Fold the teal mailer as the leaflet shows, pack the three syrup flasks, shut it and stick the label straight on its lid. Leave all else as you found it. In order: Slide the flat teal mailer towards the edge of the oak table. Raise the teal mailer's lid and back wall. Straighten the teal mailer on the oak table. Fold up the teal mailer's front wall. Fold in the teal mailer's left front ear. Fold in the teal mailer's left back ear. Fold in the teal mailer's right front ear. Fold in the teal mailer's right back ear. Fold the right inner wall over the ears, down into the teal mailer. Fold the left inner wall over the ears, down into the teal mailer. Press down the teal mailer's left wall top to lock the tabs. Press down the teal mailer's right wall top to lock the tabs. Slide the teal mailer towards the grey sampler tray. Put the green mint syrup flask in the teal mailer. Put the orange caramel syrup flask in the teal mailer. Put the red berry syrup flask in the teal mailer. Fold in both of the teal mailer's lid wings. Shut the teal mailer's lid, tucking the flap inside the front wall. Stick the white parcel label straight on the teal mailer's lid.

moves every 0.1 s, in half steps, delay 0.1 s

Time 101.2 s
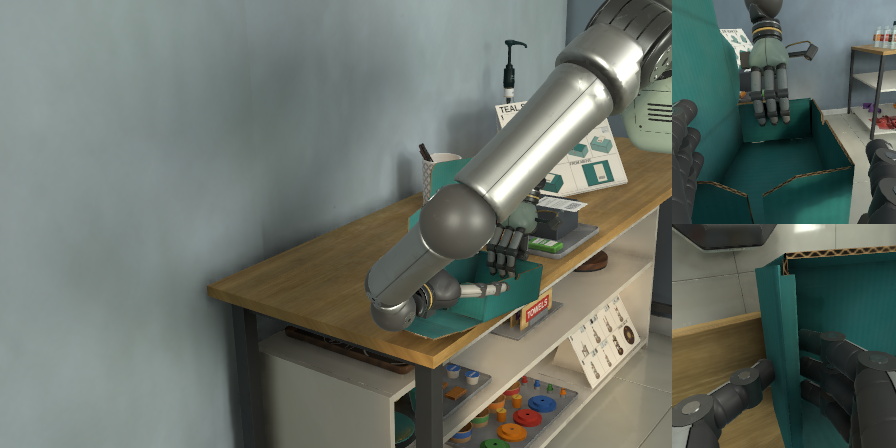C518 R584665665473592470439460432014t500485643i523517647m500517647r477517646e656555718 L556647624565504576574518436126t500576645i523427647m500426647r477427647e537585515

hold
R504498500
hold
R503498501
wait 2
L500504500
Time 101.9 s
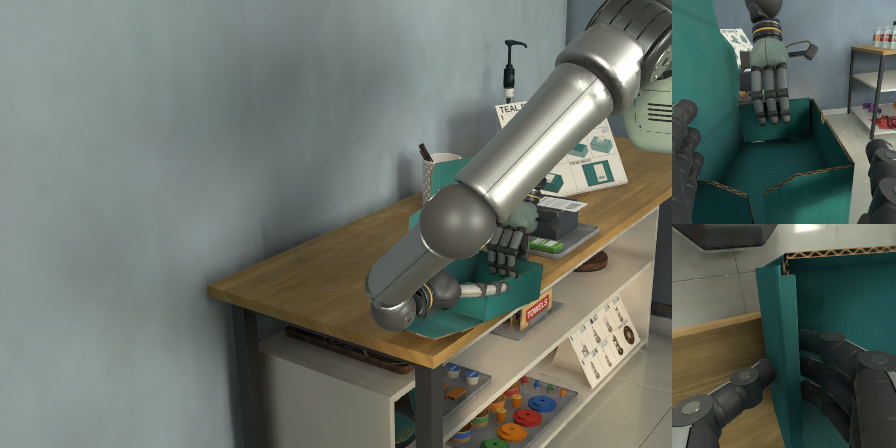C518 R584665665473592470439460432014t500485643i523517647m500517647r477517646e656555718 L556647624565504576574518436126t500576645i523427647m500426647r477427647e537585515

L498512501
L498514501
Rt500514494i500488495m500488495r500488495 L498514501
L497514499
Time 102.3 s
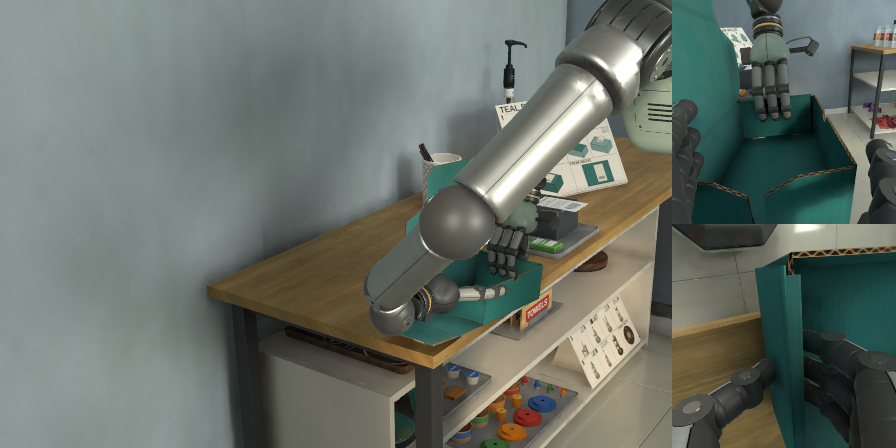C518 R584665665473592470439460432013t500486643i523517647m500517647r477517646e656555718 L555650624565504576574518436126t500576645i523427647m500426647r477427647e537587518

L497514499
L498514501r500499500
L498512501
L500506500
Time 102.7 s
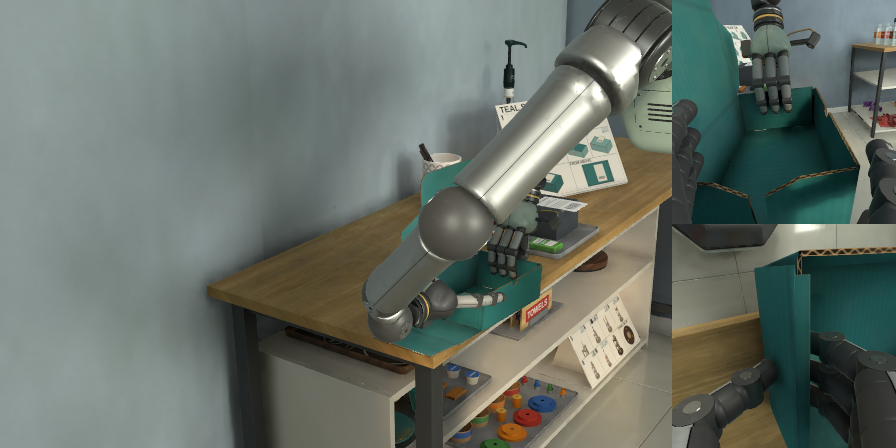C518 R584665665473592470439460432010t500487642i523516646m500515646r477515646e656555718 L554653624565504576574518436126t500575645i523427647m500426647r477426647e537588520

hold
hold
Rt500512496r500491497
Lr500501500
